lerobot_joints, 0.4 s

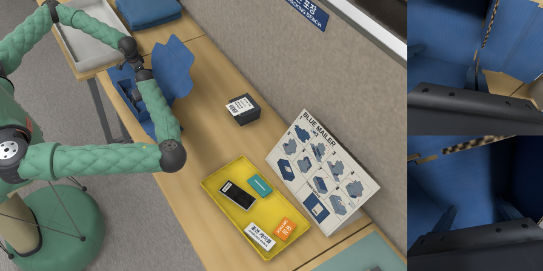R joints 90 30 -100 112 -91 66 -12, 663 56 17, -1 26 -97, -100 -5 0, 90. L joints 82 51 -85 118 -104 88 -111, 708 200 57, 16 0 -99, -5 100 -1, 3. Torso joints 537. Base. Camera 285 -1200 1421, 30 53 -79, 87 -49 1
{"right_j1.pos": 90.4, "right_j2.pos": 30.1, "right_j3.pos": -99.9, "right_j4.pos": 112.2, "right_j5.pos": -90.8, "right_j6.pos": 66.1, "right_j7.pos": -11.5, "right_grip.pos": 82, "left_j1.pos": 81.8, "left_j2.pos": 51.3, "left_j3.pos": -84.6, "left_j4.pos": 118.2, "left_j5.pos": -104.1, "left_j6.pos": 87.7, "left_j7.pos": -110.6, "left_grip.pos": 2, "t1.pos": 537.1, "forward.pos": 0.0, "left.pos": 0.0, "turn_left.pos": 0.0}

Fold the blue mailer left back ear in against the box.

{"right_j1.pos": 89.8, "right_j2.pos": 30.0, "right_j3.pos": -100.5, "right_j4.pos": 111.7, "right_j5.pos": -91.6, "right_j6.pos": 65.7, "right_j7.pos": -11.0, "right_grip.pos": 82, "left_j1.pos": 80.5, "left_j2.pos": 53.4, "left_j3.pos": -87.5, "left_j4.pos": 124.4, "left_j5.pos": -114.1, "left_j6.pos": 84.1, "left_j7.pos": -105.6, "left_grip.pos": 4, "t1.pos": 535.0, "forward.pos": -0.1, "left.pos": 0.0, "turn_left.pos": 0.0}
